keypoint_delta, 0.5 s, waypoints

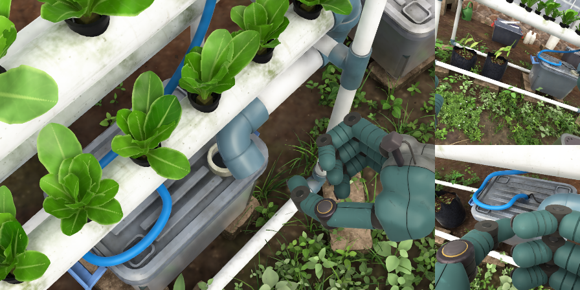R 114 1032 479, -84 46 27, 35 10 93, 0, tips 0 -1 231, 37 18 173, 0 18 173, -37 18 173. L 109 1061 -389, -71 7 70, 63 -37 68, 202, tips 0 120 232, 37 -117 234, 0 -117 234, -37 -117 234. Camera 1607, -2 88 47, 100 2 0

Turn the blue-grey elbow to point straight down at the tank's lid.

R419573536577555570593551560t500499500i500500500m500500500r500500500 L500500500500499500499498500
